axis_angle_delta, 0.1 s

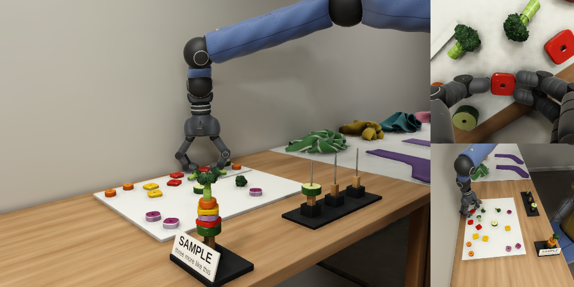R 942 -310 12, 0 0 -100, 89 45 -1, 34, tips 0 -28 159, 15 28 160, -15 28 160. Camera 291 642 349, 52 -82 -21, -85 -53 -4

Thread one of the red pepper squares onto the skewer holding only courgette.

position: -0.1 -0.1 -0.3; rotation: -0.41 0.90 0.17 0.3; gripper: 3.0; thumb: 0.0 0.0 0.0; index: 0.0 -0.4 0.1; middle: 0.0 -0.2 0.1
